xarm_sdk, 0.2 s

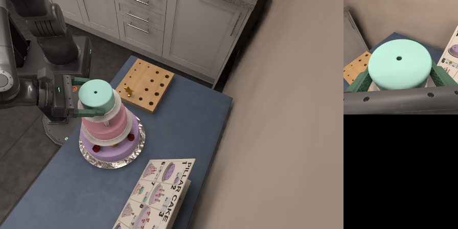R 293 -404 324, 87 18 -46, 21 -98 0, 95. Base. Camera 427 -753 869, 14 46 -88, 99 -9 11
arm.set_servo_cartesian([293.5, -403.8, 323.8, -179.6, -62.9, 11.5])
arm.set_gripper_position(736)
base.move(0.0, 0.0, 0.0)

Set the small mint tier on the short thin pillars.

arm.set_servo_cartesian([292.7, -403.8, 319.3, -179.7, -63.0, 11.8])
arm.set_gripper_position(615)
base.move(0.1, 0.2, 0.0)
